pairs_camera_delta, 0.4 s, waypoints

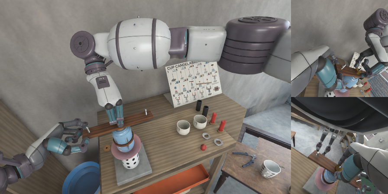R -98 76 465, 10 81 58, 36 52 -78, 14, tips 22 33 153, 23 81 155, 9 54 92. L -198 133 464, 91 5 42, 33 54 -78, 20, tips 25 -30 133, 26 -85 135, 9 -56 79. Camera 652, -10 -80 -59

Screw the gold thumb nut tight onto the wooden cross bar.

R: position x=+0 y=+0 z=+0 rotation rx=+3.1 ry=+29.1 rz=+21.1 grip=-14 thumb thumb_x=+0 thumb_y=+8 thumb_z=-1 index index_x=+1 index_y=-10 index_z=-3 middle middle_x=+0 middle_y=-1 middle_z=-7 | L: position x=+0 y=+0 z=+0 rotation rx=+0.1 ry=+0.5 rz=+0.6 grip=-15 thumb thumb_x=+1 thumb_y=-9 thumb_z=-3 index index_x=+2 index_y=+11 index_z=-4 middle middle_x=+0 middle_y=+0 middle_z=+0
